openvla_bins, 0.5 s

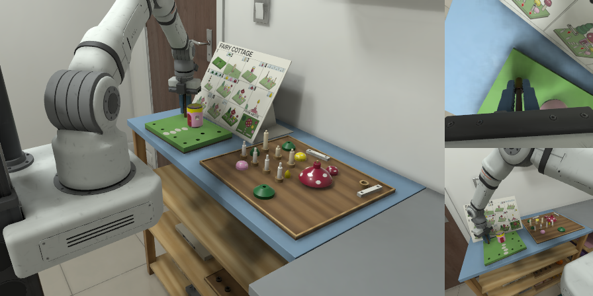R -138 -144 1412, -1 89 45, 96 13 -24, 12. Base. Camera 1342, 1 -90 -44

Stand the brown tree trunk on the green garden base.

128 131 129 128 128 128 66 128 128 128
